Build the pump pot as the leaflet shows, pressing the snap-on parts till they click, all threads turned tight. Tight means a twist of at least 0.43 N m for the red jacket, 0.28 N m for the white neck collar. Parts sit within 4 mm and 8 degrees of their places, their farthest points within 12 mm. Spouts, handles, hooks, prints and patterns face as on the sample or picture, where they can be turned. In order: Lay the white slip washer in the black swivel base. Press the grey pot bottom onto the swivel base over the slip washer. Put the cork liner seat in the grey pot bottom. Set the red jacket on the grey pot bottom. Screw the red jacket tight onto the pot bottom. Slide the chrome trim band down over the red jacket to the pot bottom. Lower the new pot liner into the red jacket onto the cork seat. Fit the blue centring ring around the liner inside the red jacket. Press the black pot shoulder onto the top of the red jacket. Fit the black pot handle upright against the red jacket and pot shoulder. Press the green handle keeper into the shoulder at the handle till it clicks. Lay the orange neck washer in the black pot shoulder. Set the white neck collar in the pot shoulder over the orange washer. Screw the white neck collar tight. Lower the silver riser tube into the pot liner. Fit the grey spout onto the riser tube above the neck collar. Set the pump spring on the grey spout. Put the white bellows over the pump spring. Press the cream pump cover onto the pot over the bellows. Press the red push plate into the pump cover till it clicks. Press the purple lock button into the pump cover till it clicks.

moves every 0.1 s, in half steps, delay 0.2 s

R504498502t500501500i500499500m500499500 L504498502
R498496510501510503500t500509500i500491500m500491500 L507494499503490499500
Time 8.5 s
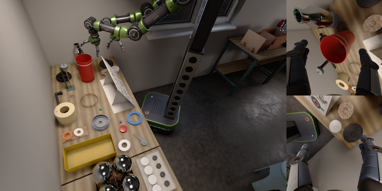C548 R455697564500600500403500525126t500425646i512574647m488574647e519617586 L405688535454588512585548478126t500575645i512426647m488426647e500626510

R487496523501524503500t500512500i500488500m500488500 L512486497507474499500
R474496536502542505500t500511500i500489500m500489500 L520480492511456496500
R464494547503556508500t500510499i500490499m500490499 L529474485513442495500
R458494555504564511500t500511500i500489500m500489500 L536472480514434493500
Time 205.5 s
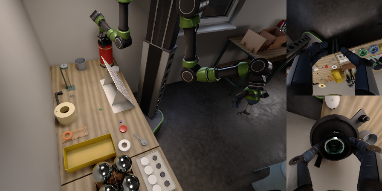C548 R427692588498600500432499427063t500460644i512540646m488540646e476650516 L640649371500600500497500400032t500525645i512476646m488476646e587644433

hold
R500528498
R502532498
hold
hold
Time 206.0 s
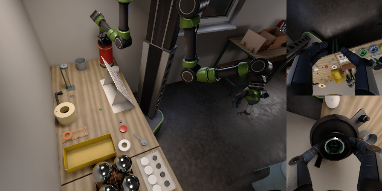C548 R427692588498600500432499427063t500460644i512540646m488540646e476650516 L640649371500600500497500400032t500525645i512476646m488476646e587644433

R500530498
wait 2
R500516500t500520496i500483498m500483498
R500504502500500500500t500500501i500500501m500500501
R500502502t500499500i500501500m500501500
R500502502t500498500i500502500m500502500
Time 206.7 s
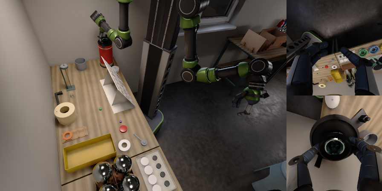C548 R427692588498600500432499427063t500460644i512540646m488540646e476650516 L640649371500600500497500400032t500525645i512476646m488476646e587644433

Rt500497500i500503500m500503500
R500496500t500494500i500505500m500506500
R500480500t500494501i500506500m500505500
R500460500t500496501i500503500m500502500
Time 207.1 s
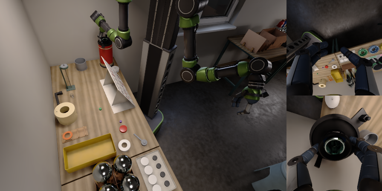C548 R427692588498600500432499427069t500457644i512544646m488543646e476650516 L639648371500600500497500400032t500525645i512476646m488476646e587644433

R500442502
R500436502i500499500
R500440502
R500450502
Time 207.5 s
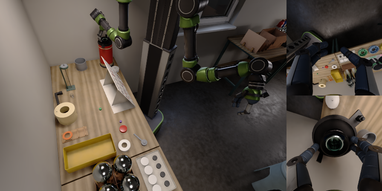C548 R427687588498600501432499427079t500451645i512548646m488547646e476650516 L640648371500600500497500400032t500525645i512476646m488476646e587644433

R500468502
hold
hold
hold
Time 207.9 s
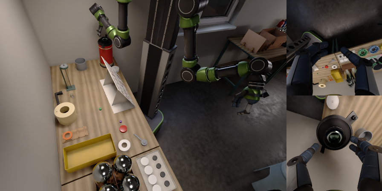C548 R427678588498600501432499427079t500451645i512547646m488547646e474650518 L639648371500600500497500400032t500525645i512476646m488476646e587644433

hold
R471498482500494500500t500509500i500491500m500491500
R445496462502486502500t500513500i500487500m500488500
R414496438502478502500t500513500i500487500m500488500
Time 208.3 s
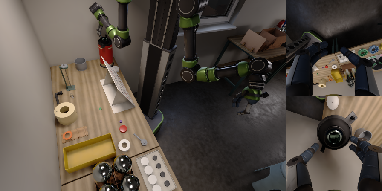C548 R427677588498600500432499427078t500452645i512547646m488547646e474650518 L639648371500600500497500400032t500525645i512476646m488476646e587644433

R397500425502474504500t500512500i500488500m500488500
R388504414502472506500t500512500i500488500m500488500
R384508410502470506500t500503500i500498500m500497500
R386512408502470506500t500515496i500488498m500488498
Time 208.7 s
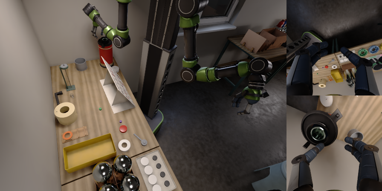C548 R413677578497600502441499419049t500466645i512533646m488533647e473650519 L640648371500600500497500400032t500525645i512476646m488476646e587644433

R386512406502470506500t500504500i500496500m500496500
R390512404502472506500t500513497i500490498m500489498
R391510400502472506500t500497502i500500501m500500501
R393508398502474506500
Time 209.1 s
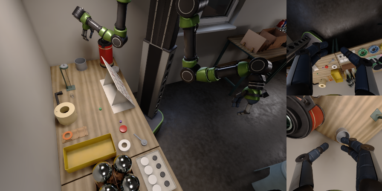C548 R394679563494600503455499411030t500477644i512524646m488524646e469650521 L639648371500600500497500400032t500525645i512476646m488476646e587644433

R395504396502476506500
R397502395502476506500
R399500395502478506500
R407498399502478504500
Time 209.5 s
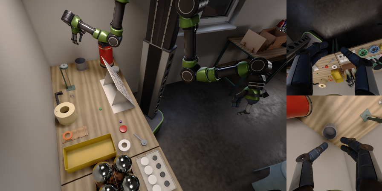C548 R377680546490599503469500405032t500475645i512524646m488524647e460649521 L639648371500600500497500400032t500525645i512476646m488476646e587644433

R416496406502482504500
R433496423502484502500
R448496440502488502500
R468498464500492502500
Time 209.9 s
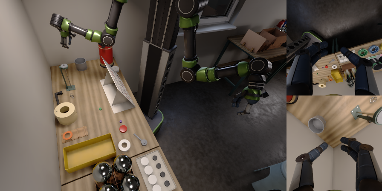C548 R361679530488599504480501402032t500474645i512524646m488524647e449647518 L639648371500600500497500400032t500525645i512476646m488476646e587644433

hold
hold
hold
hold
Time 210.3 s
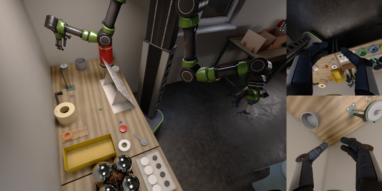C548 R356679523487599504484502401032t500474645i512524646m488524647e443645515 L639648371500600500497500400032t500525645i512476646m488476646e587644433

hold
R502502502 L500504502
R502514502e500516500 L502514502e500514500
R502532502e500534500 L502532502e500532500
R502550502e500548500 L502550502e500548502
